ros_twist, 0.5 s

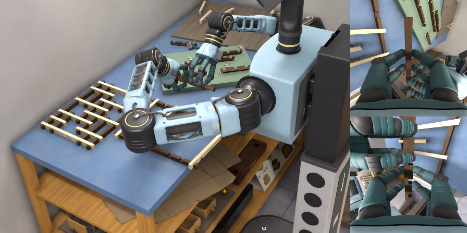R 366 -4 971, 0 71 -70, 0 -70 -71, 12, tips 19 -14 130, 19 14 130, -19 14 130, -19 -15 130. L 429 5 967, -2 -71 -71, 1 -71 71, 8, tips 19 12 131, 19 -13 132, -19 -13 132, -19 13 132. Base. Camera -421 1205 1911, 48 -64 -60, -83 -56 -6

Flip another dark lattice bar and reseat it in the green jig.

right_twist: {linear: {x: 0.000, y: 0.000, z: 0.000}, angular: {x: 0.00, y: 0.00, z: 0.00}}
right_gripper: {position: 0.000}
right_thumb: {thumb_x: 0.000, thumb_y: -0.012, thumb_z: 0.005}
right_index: {index_x: 0.000, index_y: 0.017, index_z: 0.009}
right_middle: {middle_x: 0.000, middle_y: 0.018, middle_z: 0.010}
right_ring: {ring_x: 0.000, ring_y: -0.017, ring_z: 0.010}
left_twist: {linear: {x: 0.000, y: 0.000, z: 0.000}, angular: {x: 0.00, y: 0.00, z: 0.00}}
left_gripper: {position: 0.000}
left_thumb: {thumb_x: 0.000, thumb_y: -0.022, thumb_z: -0.011}
left_index: {index_x: 0.000, index_y: 0.035, index_z: -0.019}
left_middle: {middle_x: 0.000, middle_y: 0.035, middle_z: -0.019}
left_ring: {ring_x: 0.000, ring_y: -0.037, ring_z: -0.019}
cmd_vel: {linear: {x: 0.000, y: 0.000}, angular: {z: 0.000}}
